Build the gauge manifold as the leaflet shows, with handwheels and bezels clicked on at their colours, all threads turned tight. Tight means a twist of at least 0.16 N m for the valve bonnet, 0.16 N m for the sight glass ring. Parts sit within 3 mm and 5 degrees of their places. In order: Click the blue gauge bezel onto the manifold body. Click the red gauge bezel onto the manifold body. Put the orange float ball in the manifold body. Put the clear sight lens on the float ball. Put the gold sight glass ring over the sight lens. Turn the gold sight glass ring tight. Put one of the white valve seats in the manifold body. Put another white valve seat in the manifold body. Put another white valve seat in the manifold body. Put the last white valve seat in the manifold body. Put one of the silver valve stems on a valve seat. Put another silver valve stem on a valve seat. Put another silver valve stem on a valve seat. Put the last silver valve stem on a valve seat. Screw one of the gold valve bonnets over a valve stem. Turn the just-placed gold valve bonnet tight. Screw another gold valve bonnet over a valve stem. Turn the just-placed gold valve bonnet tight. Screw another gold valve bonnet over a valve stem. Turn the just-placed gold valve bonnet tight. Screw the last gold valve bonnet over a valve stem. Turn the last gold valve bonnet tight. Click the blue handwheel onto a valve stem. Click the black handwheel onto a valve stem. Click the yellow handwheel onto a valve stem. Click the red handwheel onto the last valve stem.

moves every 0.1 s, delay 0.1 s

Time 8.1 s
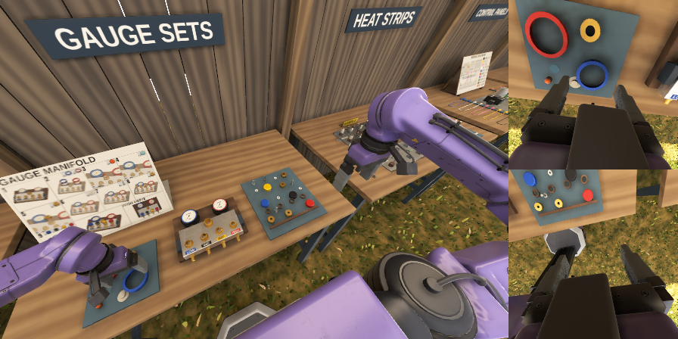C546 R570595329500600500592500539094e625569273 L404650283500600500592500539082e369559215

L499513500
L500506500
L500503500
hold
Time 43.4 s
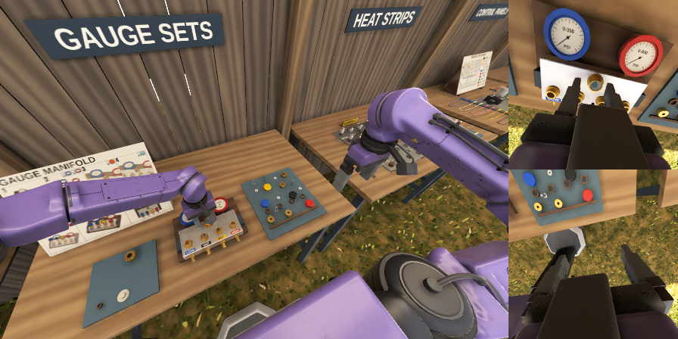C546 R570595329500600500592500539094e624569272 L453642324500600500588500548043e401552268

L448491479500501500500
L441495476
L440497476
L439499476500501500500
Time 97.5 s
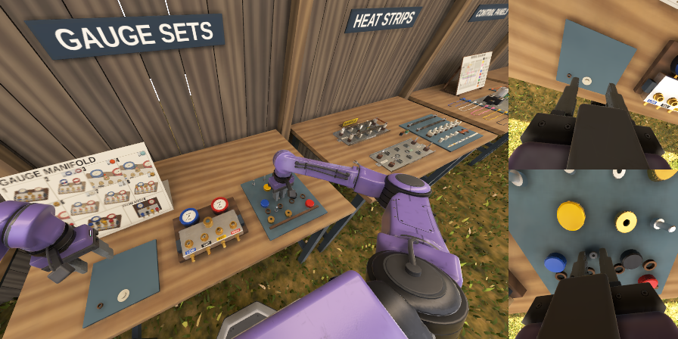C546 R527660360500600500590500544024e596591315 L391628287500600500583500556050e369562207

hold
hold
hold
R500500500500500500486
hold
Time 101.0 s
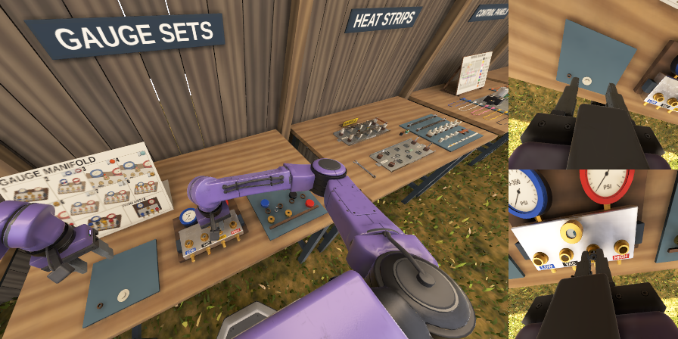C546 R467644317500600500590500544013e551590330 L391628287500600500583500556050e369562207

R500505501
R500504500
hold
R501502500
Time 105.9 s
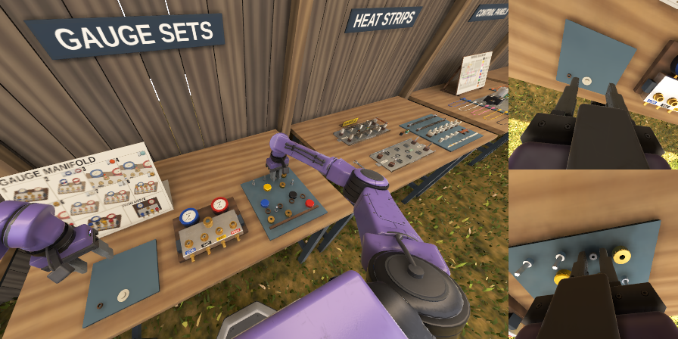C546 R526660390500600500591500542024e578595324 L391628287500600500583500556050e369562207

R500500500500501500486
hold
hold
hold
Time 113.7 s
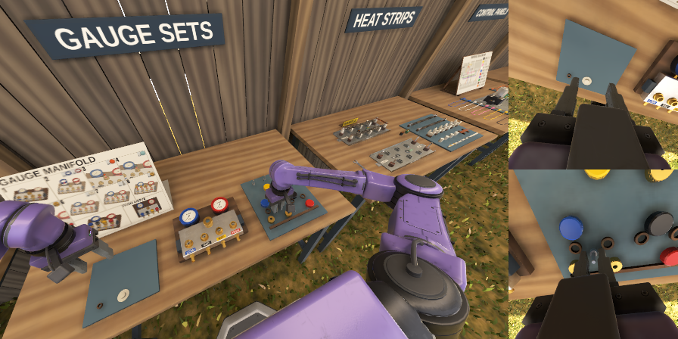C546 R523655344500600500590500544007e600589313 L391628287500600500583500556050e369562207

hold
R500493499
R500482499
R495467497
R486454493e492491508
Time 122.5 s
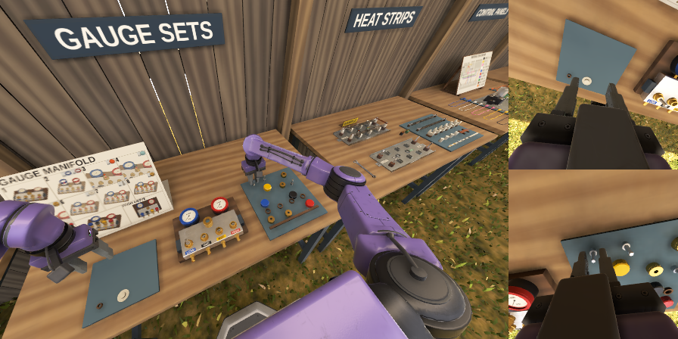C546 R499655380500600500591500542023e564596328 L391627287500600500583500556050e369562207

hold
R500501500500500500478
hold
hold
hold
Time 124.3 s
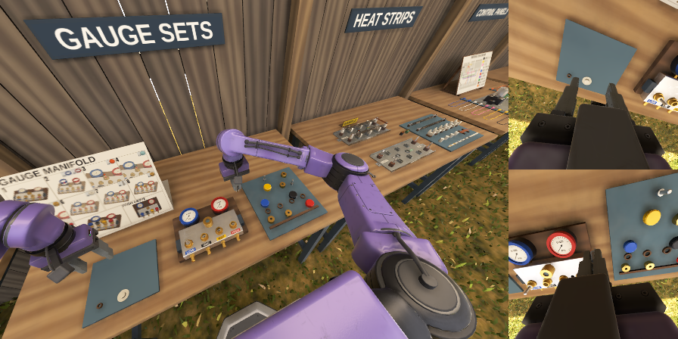C546 R479632349500600500591500541007e560585331 L391627287500600500583500556050e369561207

R466500446e473499501
R466501446e468499500
R466502447
R468505449
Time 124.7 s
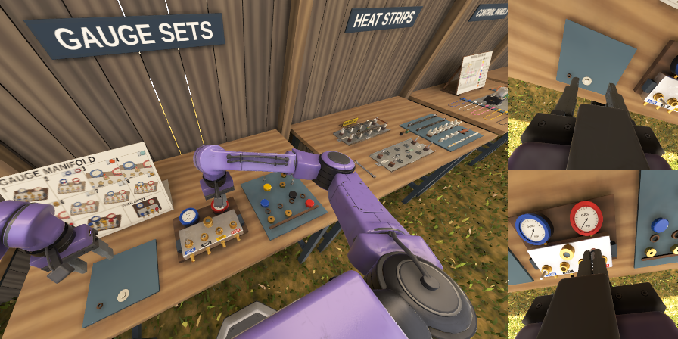C546 R467632330500600500591500541007e549585331 L391628287500600500583500556050e369562207

R471507454e468500496
R477510462e473505495
R483513472e480509495
R490514483
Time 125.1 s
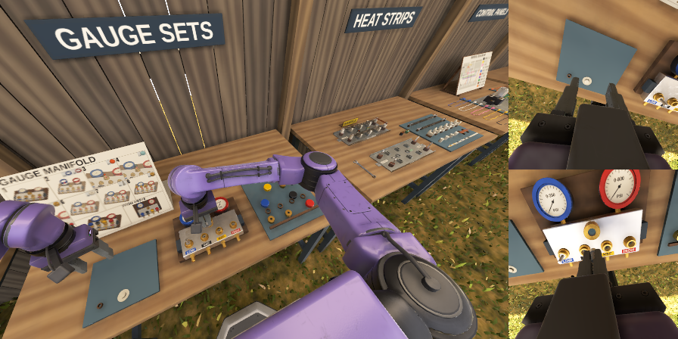C546 R457635315500600500591500542007e539585330 L392628287500600500583500556050e369562207

R495512492
R499508498
hold
R500502500
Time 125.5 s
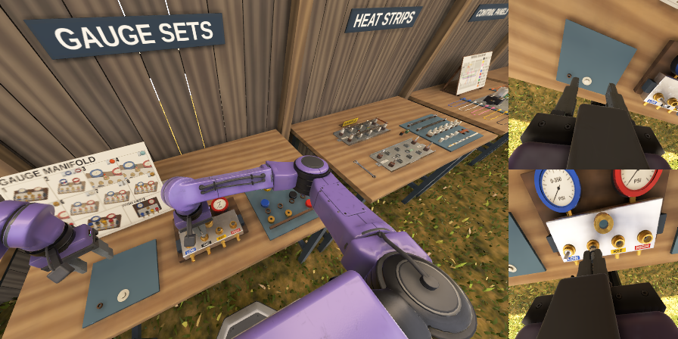C546 R455639312500600500591500542007e538587329 L392627287500600500583500556050e369562207

R500501500
hold
hold
hold
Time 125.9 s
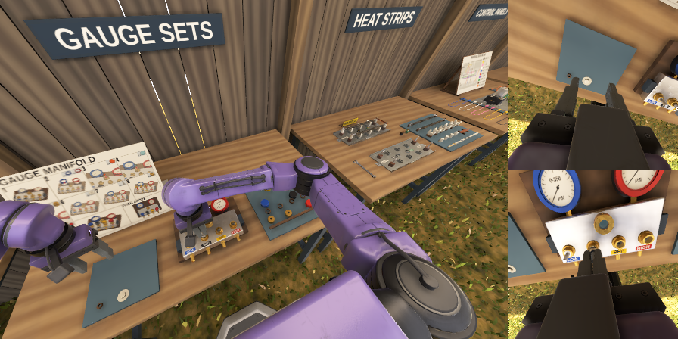C546 R455639312500600500591500542007e538587329 L391628287500600500583500556050e369562207

R500502500
R500504500
R500506500
R500506500
hold
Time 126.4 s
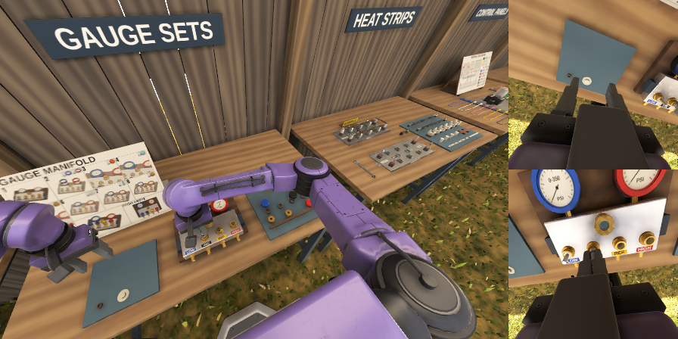C546 R455641312500600500591500542007e538588329 L392628287500600500583500556050e369562207

hold
hold
R500503500
R500505500
R500506500
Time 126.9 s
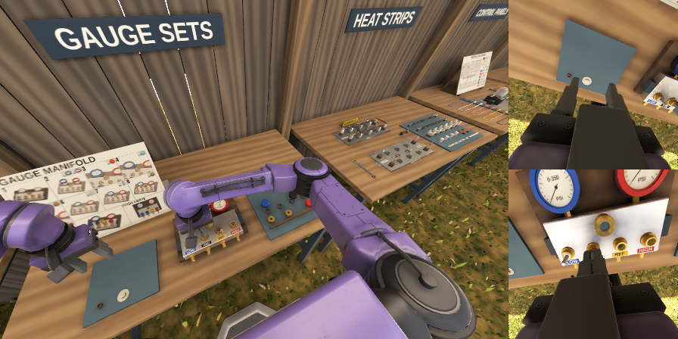C546 R455642312500600500591500542007e537589329 L391627287500600500583500556050e369562207

R500504500
Re500505499
R501501499
hold
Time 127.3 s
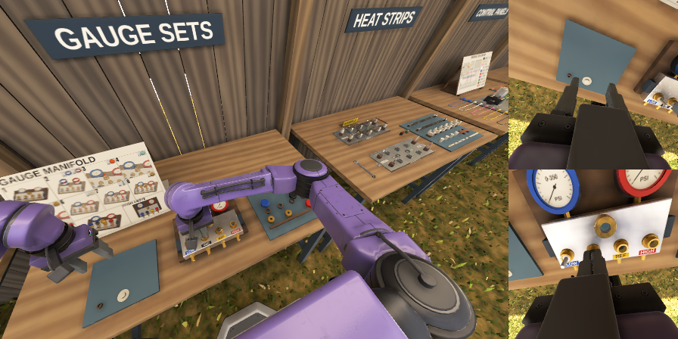C546 R455643312500600500591500542007e538590328 L391627287500600500583500556050e369562207

hold
R500501500
R500501500500500500515
hold
hold
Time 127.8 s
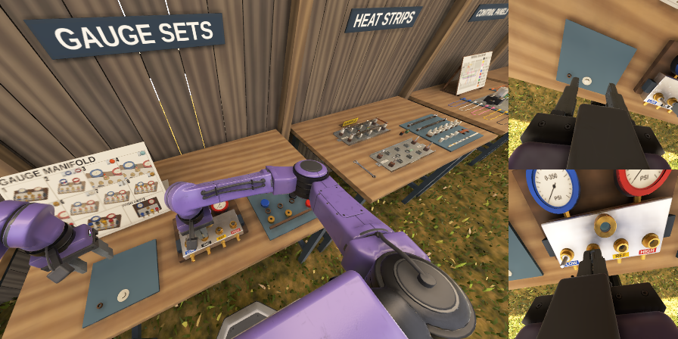C546 R455643312500600500591500542020e538590328 L391627287500600500583500556050e369562207

hold
R500498500
R501488501
R504478505
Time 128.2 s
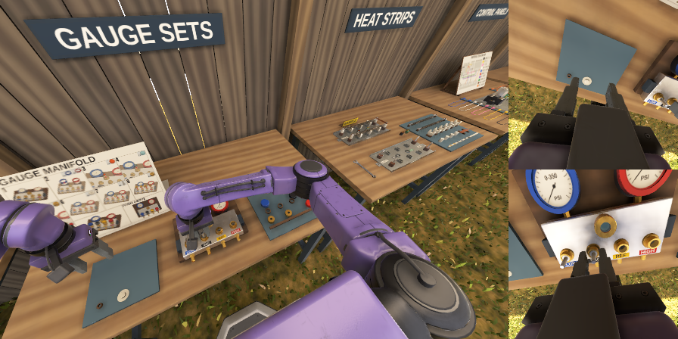C546 R455643312500600500591500542022e538589328 L391627287500600500583500556050e369562207

R515475520e517486506
R527480537e532491507
R537488550e542497506
R541494554e543501503
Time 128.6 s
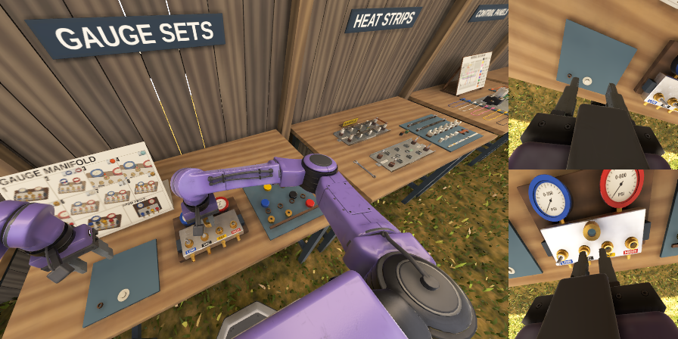C546 R463635322500600500591500542022e547586331 L392627287500600500583500556050e369562207

R542498555e541501501
R542500554e538502499
R541500554e534501498
R541499554e532503496
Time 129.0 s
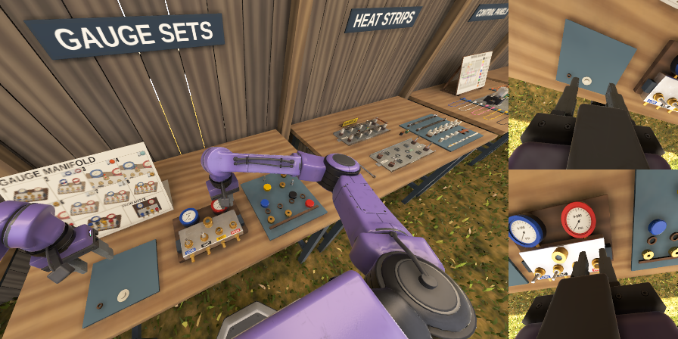C546 R477635341500600500591501542022e561586330 L391628287500600500583500556050e369562207

R541500555e527501496
R541500555e522502496
R541501554e519501496
R541501554e516502496
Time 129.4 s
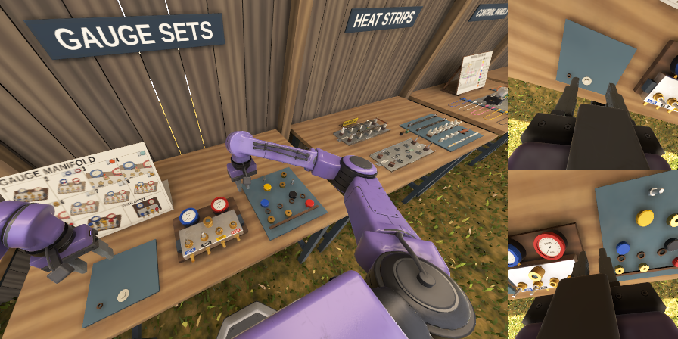C546 R492635360500600499591501542022e569587329 L391628287500600500583500556050e368562207

R541505554e511503497
R540509553e506504498
R537515549e503505498
R532521542e499507499
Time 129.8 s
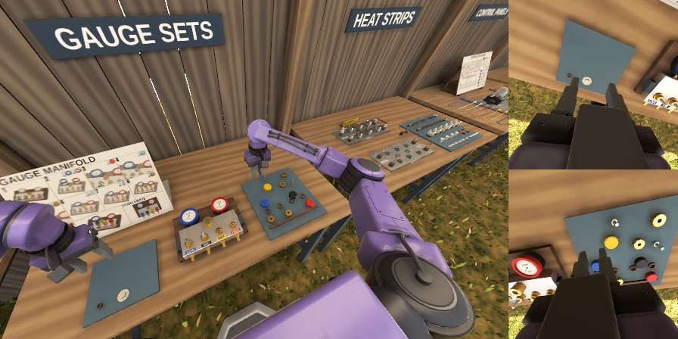C546 R506638379500600499591500542022e572588328 L391628287500600500583500556050e369562207

R522525530e497509499
R512526518e496510499
R504520507e497509499
R501514502
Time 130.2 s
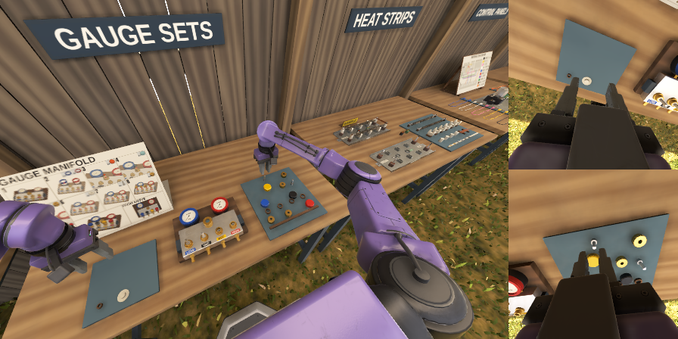C546 R512646387500600499591500542022e571591327 L391628287500600500583500556050e369562207

R500506500
R500504500
hold
hold
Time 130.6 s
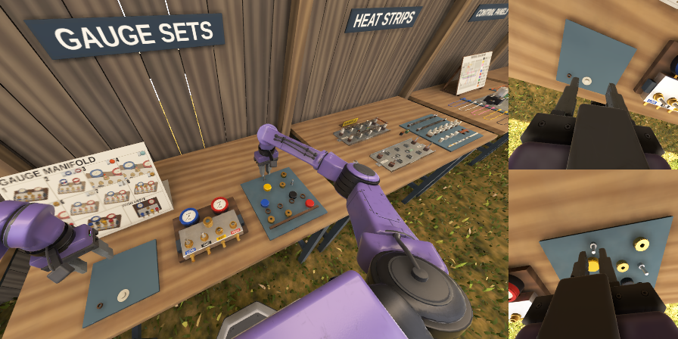C546 R512648387500600500591500542022e571592327 L391628287500600500583500556050e369562207

hold
R500507499
R500514499
R500519499
R500517500
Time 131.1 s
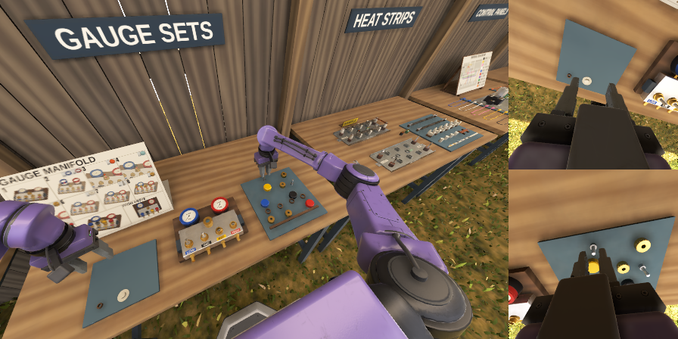C546 R513651387500600500591500541022e571594327 L391628287500600500583500556050e369562207

R500512500
R500507500
hold
hold
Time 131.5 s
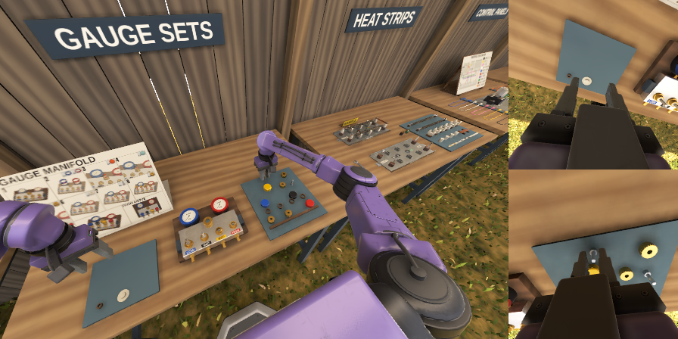C546 R513655387500600500591500542022e571595327 L391628287500600500583500556050e369562207

hold
R500500500500500500478
hold
hold
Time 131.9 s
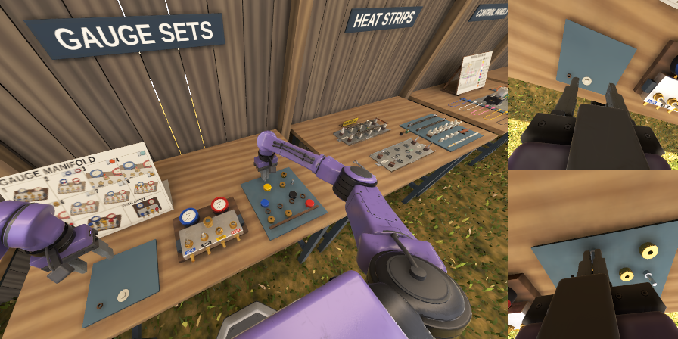C546 R512655387500600500591500541007e571595327 L391628287500600500583500556050e369562207

hold
R500498500
R500489499
R498477497e503494501
R494462491e505488502
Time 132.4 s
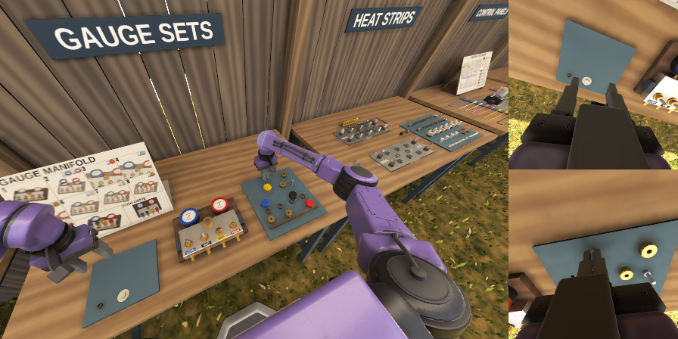C546 R512652387500600500591500541007e571593327 L391628287500600500583500556050e369562207

R489454482e506485502
R482454471e507482502
R475462460e504485502
R470473453e501489502
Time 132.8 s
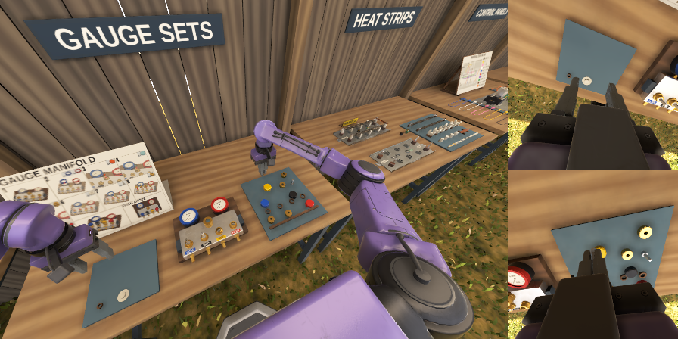C546 R507637378500600501591500542007e574588327 L391628287500600500583500556050e368562207

R468481449e498492502
R467490446e494493503
R466495445e491496503
R465499444e486498504
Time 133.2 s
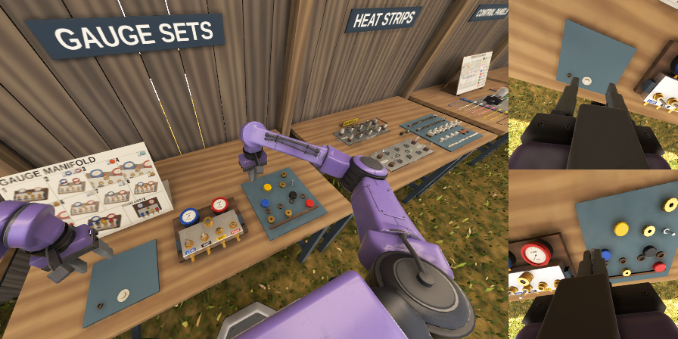C546 R495632360500600501591500542007e573586328 L391628287500600500583500556050e369562207

R465500445e483500504
R465501445e478497505
R465501445e474497505
R466502445e472499504
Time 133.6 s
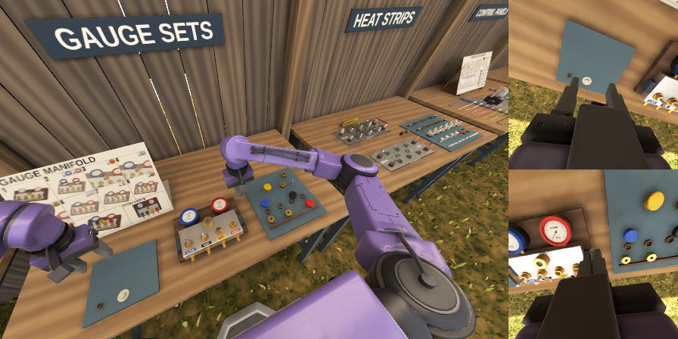C546 R483632341500600500591500541007e566585330 L391628287500600500583500556050e369562207

R467503446e469501503
R469506450e469501502
R472509456e470502501
R479512467e477504500
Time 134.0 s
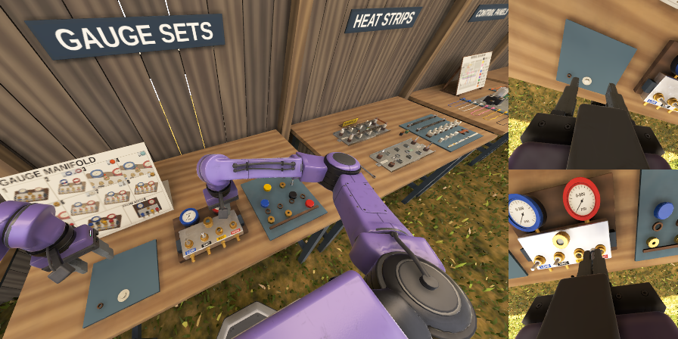C546 R472634323500600500591500541007e555585331 L391628287500600500583500556050e369562207

R485514477e484507499
R492513488e491510498
R497510494e496509498
R500506499e499504499
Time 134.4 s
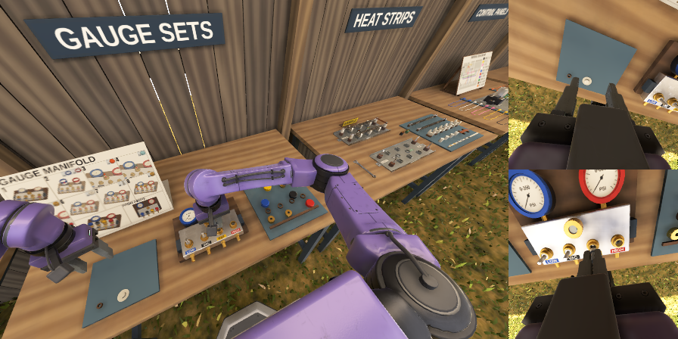C546 R467639317500600500591500541007e550588330 L392627287500600500583500556050e369562207

Re501501500
R500502501
hold
hold
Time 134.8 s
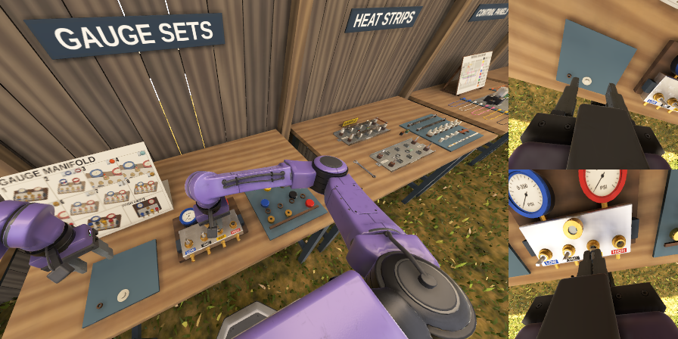C546 R467639317500600500591500542007e550588330 L392627287500600500583500556050e369562207

hold
R501502500
R500503500
R500506500
R500506500
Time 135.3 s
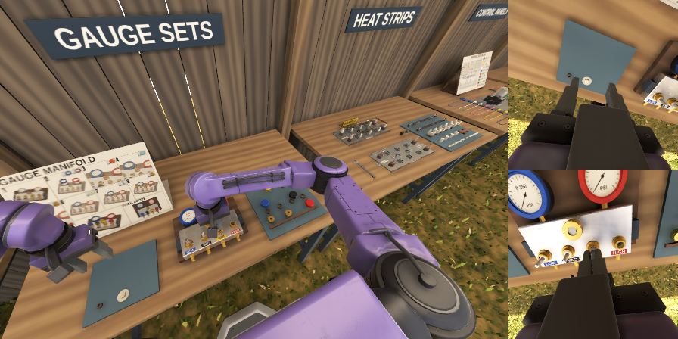C546 R467640318500600500591500542007e550589330 L391627287500600500583500556050e369562207

hold
hold
hold
R500503500
R500505500
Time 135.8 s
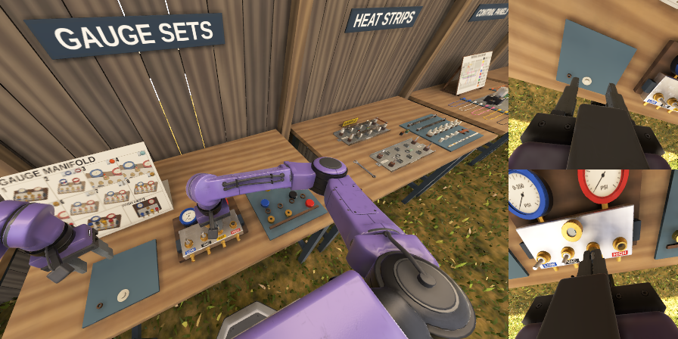C546 R467642317500600500591500542007e551589330 L391627287500600500583500556050e369562207

R500506500
R500505500
hold
hold
